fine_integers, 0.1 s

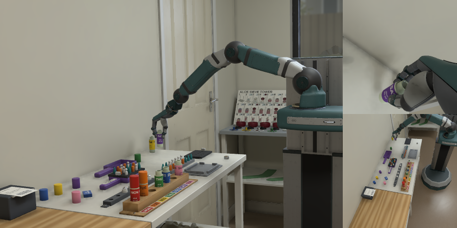R 3 -740 101, -1 -7 -100, -10 -99 7, 22, tips 15 26 124, 22 63 125, 4 62 125. Base. Camera 1925 463 487, -86 -50 -12, -50 86 -4
285,-74046,10125,30665,-1475,-67,2157,1472,2632,12413,2204,6329,12526,367,6248,12463,0,0,0

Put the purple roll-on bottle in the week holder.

2122,-72789,13509,30677,-1207,-57,660,1773,5232,11513,2004,4529,11926,416,5461,12162,1,0,-1
